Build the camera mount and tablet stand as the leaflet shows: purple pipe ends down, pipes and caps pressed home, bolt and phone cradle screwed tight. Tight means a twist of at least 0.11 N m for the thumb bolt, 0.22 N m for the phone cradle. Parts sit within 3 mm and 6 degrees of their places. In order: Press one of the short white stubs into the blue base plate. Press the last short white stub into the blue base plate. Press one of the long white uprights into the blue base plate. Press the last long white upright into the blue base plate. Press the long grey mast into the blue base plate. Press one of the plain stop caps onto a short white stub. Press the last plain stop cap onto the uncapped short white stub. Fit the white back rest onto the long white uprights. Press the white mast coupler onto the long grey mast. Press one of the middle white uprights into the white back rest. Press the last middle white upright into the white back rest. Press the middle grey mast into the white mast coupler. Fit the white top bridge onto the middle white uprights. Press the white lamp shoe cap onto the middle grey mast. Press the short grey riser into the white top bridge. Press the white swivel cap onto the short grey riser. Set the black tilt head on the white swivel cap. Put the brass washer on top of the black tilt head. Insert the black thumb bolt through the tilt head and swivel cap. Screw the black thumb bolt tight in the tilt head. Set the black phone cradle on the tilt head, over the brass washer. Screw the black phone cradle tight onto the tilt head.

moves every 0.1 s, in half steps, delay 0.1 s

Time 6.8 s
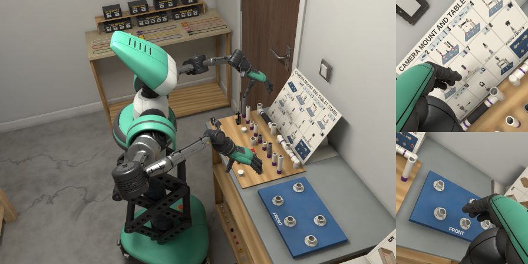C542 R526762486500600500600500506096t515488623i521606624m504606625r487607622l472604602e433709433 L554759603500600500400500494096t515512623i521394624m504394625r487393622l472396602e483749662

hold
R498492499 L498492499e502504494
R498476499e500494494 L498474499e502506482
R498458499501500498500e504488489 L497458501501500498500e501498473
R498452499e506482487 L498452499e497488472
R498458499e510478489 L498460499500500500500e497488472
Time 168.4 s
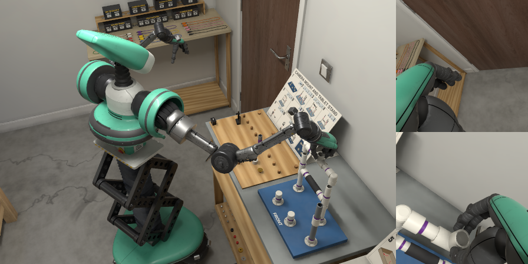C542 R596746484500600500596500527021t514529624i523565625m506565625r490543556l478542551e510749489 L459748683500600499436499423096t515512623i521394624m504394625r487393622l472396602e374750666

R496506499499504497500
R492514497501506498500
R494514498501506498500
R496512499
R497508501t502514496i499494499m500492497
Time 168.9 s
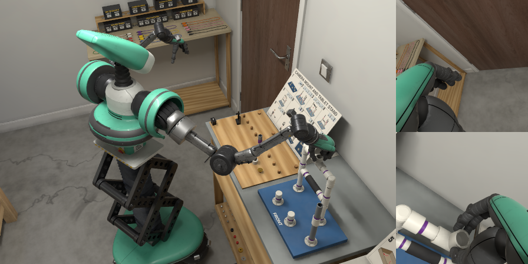C542 R595749484502600500597498523021t514529624i523565625m506565625r490543556l478542551e508753490 L459748683500600499436499423096t515512623i521394624m504394625r487393622l472396602e374750666

R497506501
R500506500
R500506500t501513496i499495498
R500508500
R498508499t501512497m500493498
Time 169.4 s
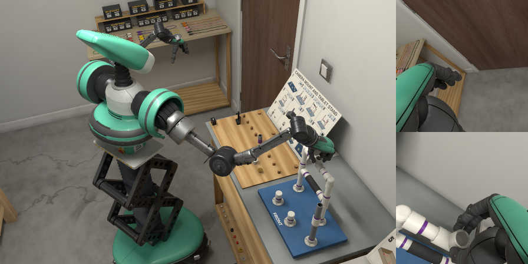C542 R595751484501600500597499523021t515529624i523565625m506565625r490543556l478542551e508754491 L459748683500600499436499423096t515512623i521394624m504394625r487393622l472396602e374750666

Rt501513496m500492497
Rt501516495i499494498m499491496
R500498500
Ri499493498
Rt501518494m500490496
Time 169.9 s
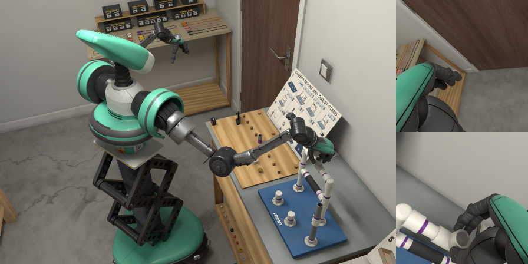C542 R595752484501600500597499523021t515529624i523565625m506565625r490543556l478542551e507755491 L459748683500600499436499423096t515512623i521394624m504394625r487393622l472396602e374750666

Rt501519494i499492498
R500500500
R500504500
R500510500
R498514499
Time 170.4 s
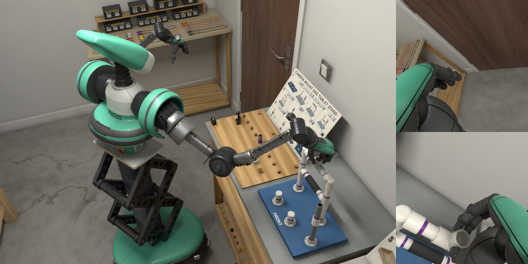C542 R595753484501600500597499523020t514529624i523565625m506565625r490543556l478542551e507755491 L459748683500600499436499423096t515512623i521394624m504394625r487393622l472396602e374750666

R498512499t501517495i499493498
hold
R500502500
hold
hold
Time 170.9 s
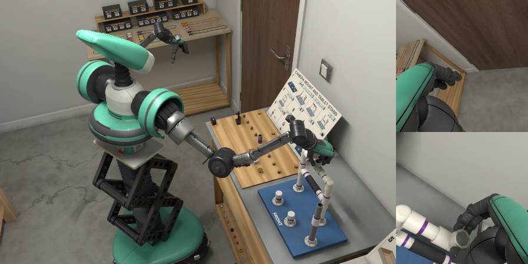C542 R595755484502600500597498523021t514529624i523565625m506565625r490543556l478542551e507757491 L459748683500600499436499423096t515512623i521394624m504394625r488393622l472396602e374750666

Rt501509498i500496499m500495498
Rt500501500i500499500m500499500
Rt500499500i500501500m500501500
Rt500499500i500502500m500502500
Rt500499500i500503500m500502500
Rt500498500i500503500m500503500
Rt500491500i500508500m500507500r500499502l500499502
Ri500508500m500508500r500498506l500499503
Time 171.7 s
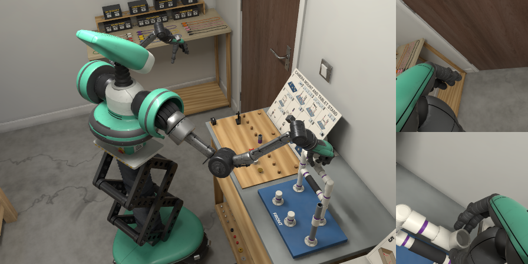C542 R595755484501600500597499523028t514526624i524569625m506569625r490543556l478542551e507757491 L459748683500600499436499423096t515512623i521394624m504394625r488393622l472396602e374750666

Rt501493500r500499505l501497504
Rl501499505
Rm500501500r500500502
Rr500500502l500500503
R500486500r500500502
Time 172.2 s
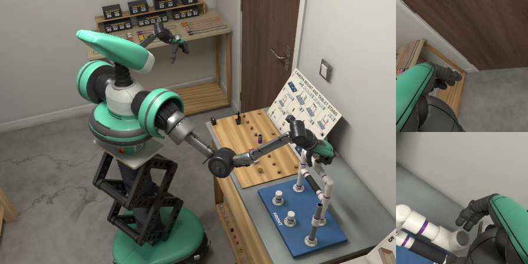C542 R595755484501600500597499523043t515518624i524576625m506576625r490541562l478539557e507757491 L459748683500600499436499423096t515512623i521394624m504394625r487393622l472396602e374750666

R499456502r500500502l500500502
R495428509500498500500r500500502
R486412523500494500500l501500501
R472430543500488500500r500499501
R458472568500480500500
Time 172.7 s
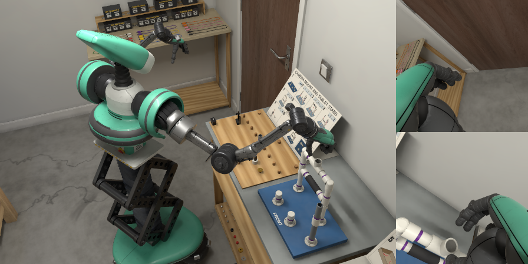C542 R593741487502600500597499526044t515517624i524576625m506576625r490541565l479539560e510750490 L459748683500600499436500423096t515512623i521394624m504394625r487393622l472396602e374750666

R448512584500476500500r500499501e485546512
R446534589500474500500e478558514
R446540589501474503500e470550500
R446540589501474503500e463538483
R444540589501474503500e459528471
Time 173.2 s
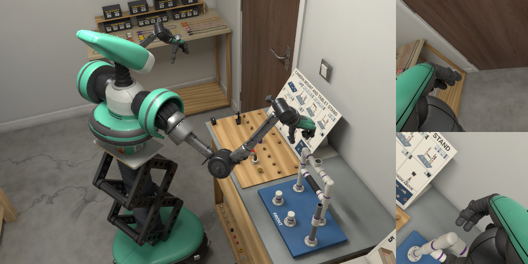C542 R579746511502600499588499547044t515517624i524576625m506576625r490540566l479539560e504760490 L459748684500600499436499423096t515512623i521394624m504394625r488393622l472396602e374750666

R444542589501474503500e461522472
R443542591501474503500e465520478
R445540591501474503500e473522493
R446540589501474503500e478526503
R446540589502474501500
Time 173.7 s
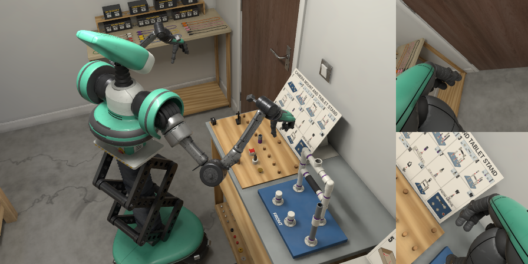C542 R566755531501600499577500564044t515517624i524576625m506576625r490540566l479539560e497765486 L459748683500600499436499423096t515512623i521394624m504394625r487393622l472396602e374750666

R444542589502474501500
R444540589502474501500
R446540589501474503500
R447544587501474503500
R452556579502476501500
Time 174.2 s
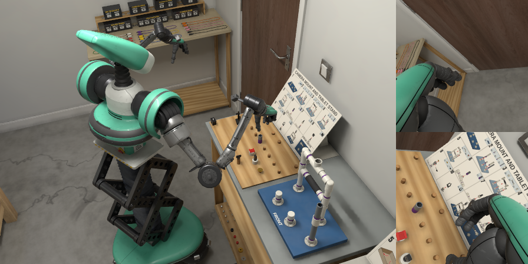C542 R552765554501600499560501580044t515517624i524576625m506576625r490540566l479539560e493770488 L459748683500600499436499423096t515512623i521394624m504394625r487393622l472396602e374750666

R462574561502482501500
R475592542502488501500
R487602521502494501500
R496608505
R500610500
